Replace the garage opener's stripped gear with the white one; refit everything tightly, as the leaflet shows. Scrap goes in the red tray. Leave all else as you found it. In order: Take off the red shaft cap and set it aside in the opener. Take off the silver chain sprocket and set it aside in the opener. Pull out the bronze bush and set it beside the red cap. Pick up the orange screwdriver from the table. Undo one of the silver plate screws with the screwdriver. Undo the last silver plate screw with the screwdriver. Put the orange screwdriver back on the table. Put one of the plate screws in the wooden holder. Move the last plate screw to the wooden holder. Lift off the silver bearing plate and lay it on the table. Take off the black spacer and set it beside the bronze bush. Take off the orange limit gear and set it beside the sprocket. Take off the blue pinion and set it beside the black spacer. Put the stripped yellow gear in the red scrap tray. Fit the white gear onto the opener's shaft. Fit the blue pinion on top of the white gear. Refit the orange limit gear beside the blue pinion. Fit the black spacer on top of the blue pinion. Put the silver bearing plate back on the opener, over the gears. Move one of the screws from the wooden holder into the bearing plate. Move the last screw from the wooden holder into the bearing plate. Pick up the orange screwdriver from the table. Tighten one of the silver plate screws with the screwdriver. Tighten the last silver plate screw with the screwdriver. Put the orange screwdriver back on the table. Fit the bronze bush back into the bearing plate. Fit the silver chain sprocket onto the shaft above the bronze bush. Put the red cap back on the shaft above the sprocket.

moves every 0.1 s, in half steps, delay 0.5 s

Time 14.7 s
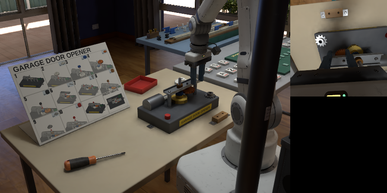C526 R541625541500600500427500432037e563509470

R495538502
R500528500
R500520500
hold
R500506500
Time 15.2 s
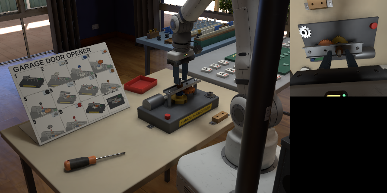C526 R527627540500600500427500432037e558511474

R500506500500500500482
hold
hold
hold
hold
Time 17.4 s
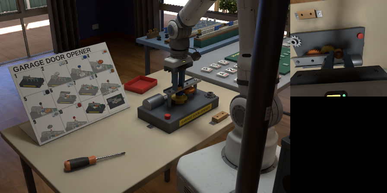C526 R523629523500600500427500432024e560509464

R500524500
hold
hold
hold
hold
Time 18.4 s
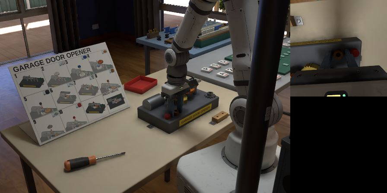C526 R521647514500600500427500432036e552511472

R421488440500550500500
R409500433499556502500
R407506433497558501500
R407508433497558501500
R405508432499556502500
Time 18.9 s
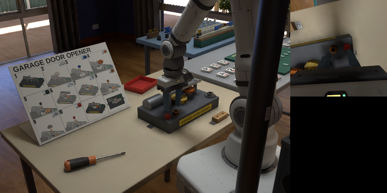C526 R514638509500600500415500447050e555509464

R406508430499556502500
R407510433497556501500
R407510433497558501500
R407508433499558502500
R405508432499558502500
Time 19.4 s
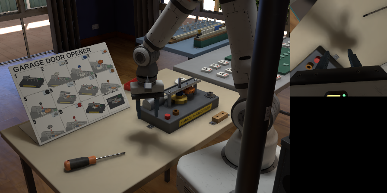C526 R489639492501600501400501497050e544511461

R405508432499556502500
R407508433499556502500
R407508433499558502500
R409510433497558501500
R412514435499554502500
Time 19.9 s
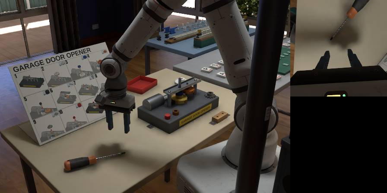C526 R465641474501600501412500548050e528517458

R431520448499544502500
R453522465499532502500
R476514485499518502500
hold
hold
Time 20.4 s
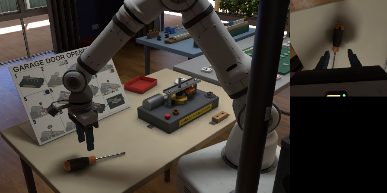C526 R440644456501600501447500585050e512526451

hold
hold
R500500500
R503506504
R507518508
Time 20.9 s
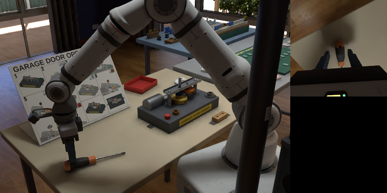C526 R434647452500600500461500592050e506530449

R508530511
R503538506
R502542501
R501542498
R500530500
R500514500
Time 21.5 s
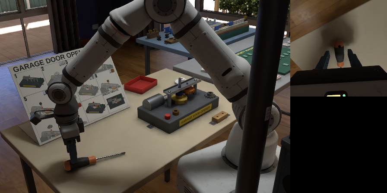C526 R435651453500600500461500592050e505531450

R500502500
hold
R500500500500500500479
R500500500
hold
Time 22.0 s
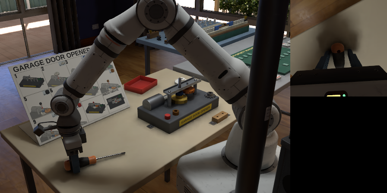C526 R435659453500600500461500592050e501534450

hold
hold
R500500500500500500494
hold
hold
R500480500
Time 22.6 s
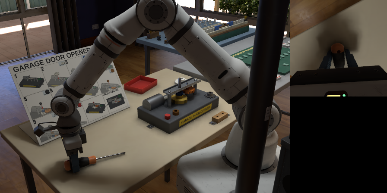C526 R435660453500600500461500592033e501534450

R503460502499498502500
R515444510496494507500
R530442521493490512500
R552446538490484517500
R570454550489482519500
R581460556488482521500
R581462556488482521500
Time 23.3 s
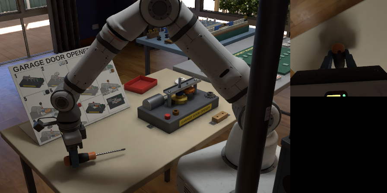C526 R436653454498600499459500591033e506530451

R584462555487480520500
R582462554488480518500
R578466553488482518500
R570476548487484516500
R548498533490486510500
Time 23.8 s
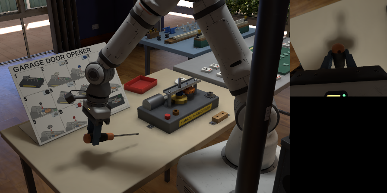C526 R454640467480597487446500584033e529516458

R526516519494490506500
R515518510498494503500
R515504510
R517486514505500496500
R518470517508500490500
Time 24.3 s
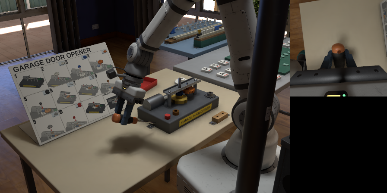C526 R473634479468590471434500575033e545511463

R522462522510500490500
R525462525513500489500
R528462527512500486500
R530462528512500486500
R535464531512500486500
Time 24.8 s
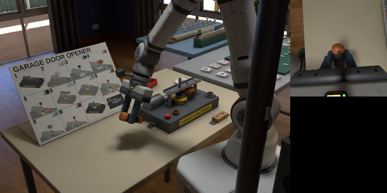C526 R477633482469591471432501574033e547511463

R539466533512500486500
R539468537512500486500
R540472538513500484500
R540478538515500485500
R540482538514500487500
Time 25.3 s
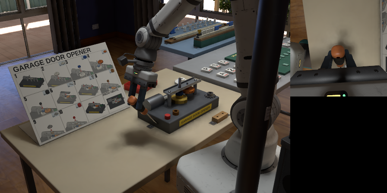C526 R485623490480596481432500573032e556508458

R540486538511500488500
R540490536511500488500
R536496534511500488500
R530498528510500490500
R518498517507500492500
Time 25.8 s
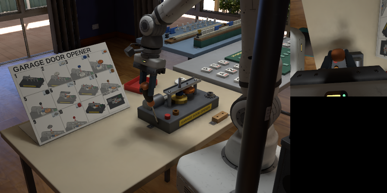C526 R496616500491599492432500573032e562507454

R508498507
hold
R502500501501500498490
hold
hold
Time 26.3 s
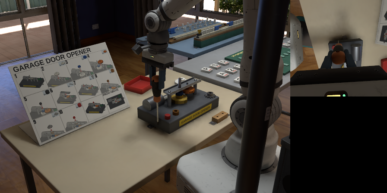C526 R504615507499600499432500573032e563507454

hold
hold
hold
R500460500
R503424502501504498500
R512418516503528499500
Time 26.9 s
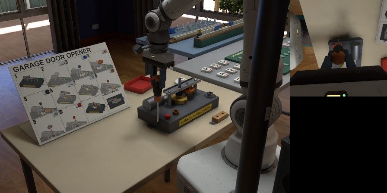C526 R504615507500600500432500573031e563507454

R520432534501554498500
R525440555500572500500
R530442565500580500500
R536444570500584500500
R539452570500580500500
R532474554502564501500
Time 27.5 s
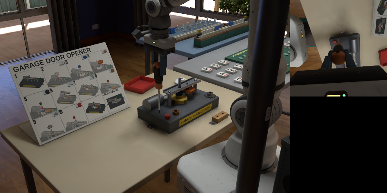C526 R506599511501600501448500585031e568507450

R520496534502542501500
R510504515500520500500
hold
hold
R498500499500500500500
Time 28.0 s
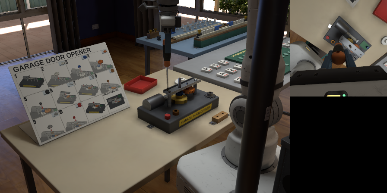C526 R515587528500600500516500599031e566507453

hold
hold
R497498501
R496500503
R496506503
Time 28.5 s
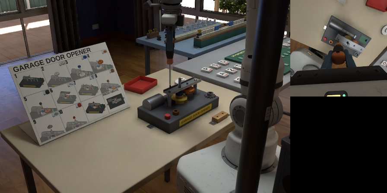C526 R516587530500600500525500597031e566507454

R499510502
R500510500
R500510500
R500512500
R501512498
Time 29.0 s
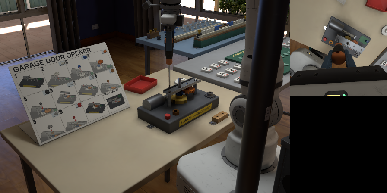C526 R516588530500600500525500597031e565507455

hold
R500506500
hold
hold
R500508500500454500500
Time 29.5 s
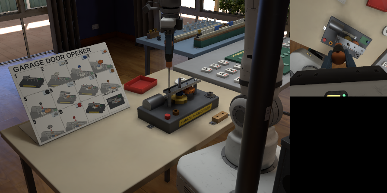C526 R516591530500600500525500597031e565507455

R500508500500408500500
R500508500500388500500
R500508500500386500500
R500508500500384500500
R500508500500384500500
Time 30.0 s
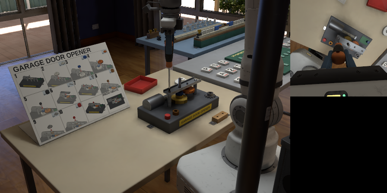C526 R516591530500600500513500599031e565507455

R500506500500386500500
R500506500500386500500
R500506500501386498500
R500506500501386498500
R502506501500386500500
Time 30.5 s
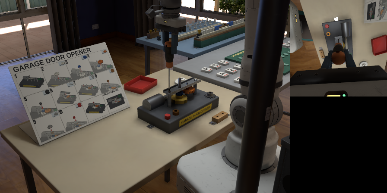C526 R516591530500600500421500562031e565507455

R502506501500386500500
R500506500503384499500
R500506500503384499500
R499506502501386498500
R499506502501386498500
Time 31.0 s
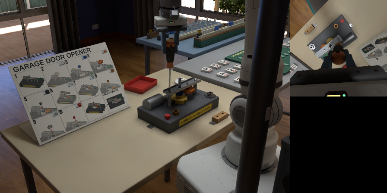C526 R516591530500600500407500463031e565507455

R499506502501386498500
R500506500502386501500
R501506503502384501500
R499506502503384499500
R499506502503386499500
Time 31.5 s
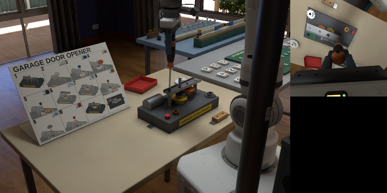C526 R516591530500600500486500401031e565507455

R499506502503394499500
R499506502500432500500
R499506502500474500500
hold
hold
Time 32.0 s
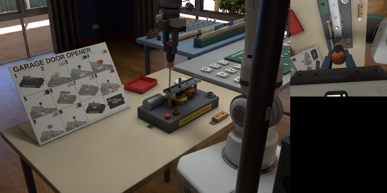C526 R516591530500600500579500438031e565507455

R500500500502484501500
R500494500502478501500
R500492500500524500500
R500494500500580500500
R500498500499608502500
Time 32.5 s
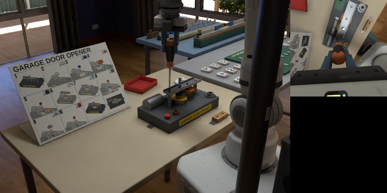C526 R516591530500600500593500464031e565507455

R500498500499612502500
R500498500500612500500
R500500500498614499500
R501500498497614501500
R501500498499612502500
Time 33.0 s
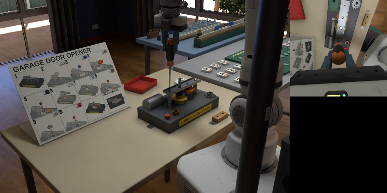C526 R516590530500600500572500431031e566507455

R500500500500612500500
R500500500498614499500
R500500500497614501500
R500498500499614502500
R500498500500614500500
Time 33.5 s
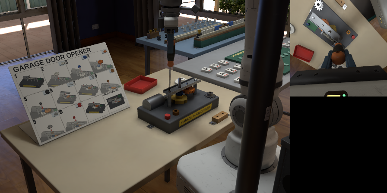C526 R516590530500600500477500403031e566507455

R500500500500612500500
R498500499499612502500
R498498499499614502500
R500498500499614502500
R500500500500612500500
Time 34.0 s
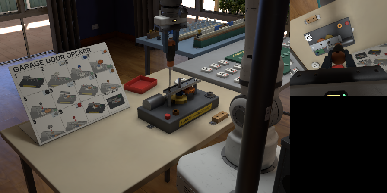C526 R516590530500600500404500472031e565507455

R500500500500612500500
R500500500499614502500
R500500500499614502500
R502500501497608501500
R500506500500582500500
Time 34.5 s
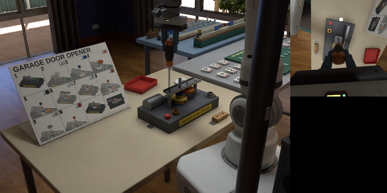C526 R516590530500600500427500569031e565507455

R500512500500544500500
R500510500500478500500
R500508500500420500500
R500508500501392498500
R500508500501386498500
